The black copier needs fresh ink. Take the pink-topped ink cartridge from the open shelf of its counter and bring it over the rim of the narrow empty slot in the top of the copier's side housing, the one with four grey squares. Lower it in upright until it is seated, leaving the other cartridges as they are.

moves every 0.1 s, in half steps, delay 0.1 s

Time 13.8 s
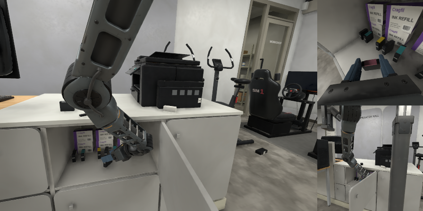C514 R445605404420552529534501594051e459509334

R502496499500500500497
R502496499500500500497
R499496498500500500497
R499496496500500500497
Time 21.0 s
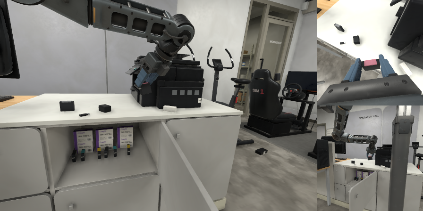C514 R490510393452572550565491575051e437454328

R553462548513532515500e513488561
R553462548513532515500e514488558
R557460547511532515500
R563456545511532513500
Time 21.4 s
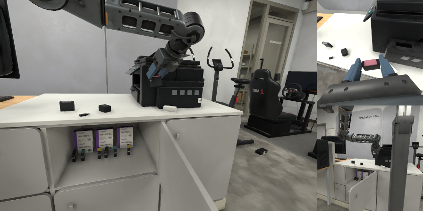C514 R502502403458562567582493557051e440451341

R567452546511532513497
R571448545508532512500
R571450538506530511500
R558458530505524509497
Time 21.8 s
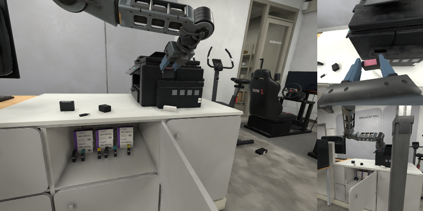C514 R516492412470554578593498537051e445446355

R538472519504518505497
R518486509503510501497
R507494502
hold
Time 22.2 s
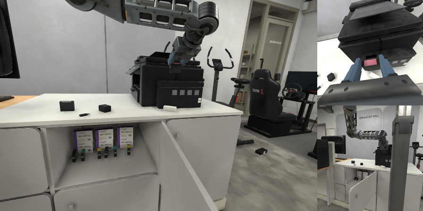C514 R521489415475552582596500529051e447444359

R501498497500500500497
R499498498500500500497
R499496498500500500497
R496496508
R491498524501498502497
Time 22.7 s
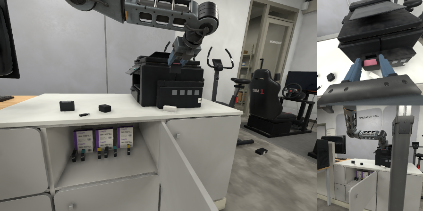C514 R521489415475552582596500529051e447444359

R485504545
R480512561500500500497
R477518560502500499500
R480522548
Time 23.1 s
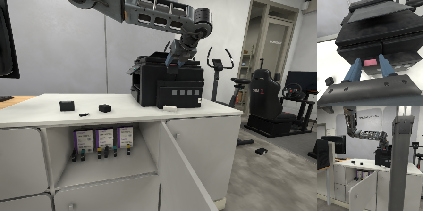C514 R518491424474552582595500530051e446442360

R488524533
R494522521
R499514509
R501504502500500500497
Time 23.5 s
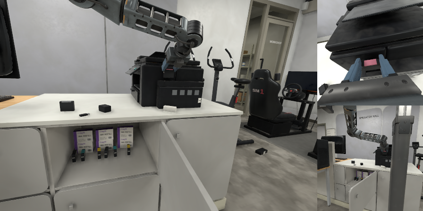C514 R515497432474551582595500530051e447442361

R499498498500500500497
R499496498500500500497
hold
hold
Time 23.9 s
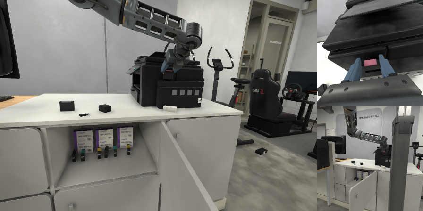C514 R515497433474551582595500530051e446442361

R502496499501500502497
R502496499501500502497
R501498497500500500497
hold
R501500497
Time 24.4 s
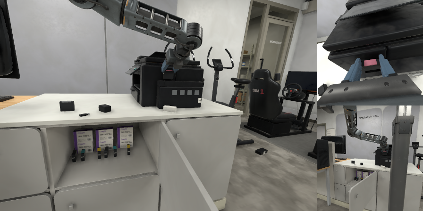C514 R515497433474551582595500530051e447442361

R501502497
R501506497
R501508497502500499497
R502510499502500499497
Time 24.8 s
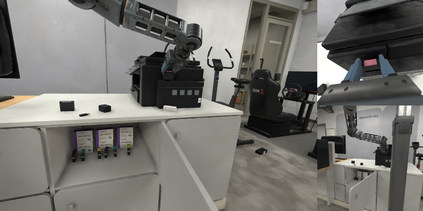C514 R515499432474551582595500530051e447443360

R500510500
R501512497
R501518497
R499526498496500499497
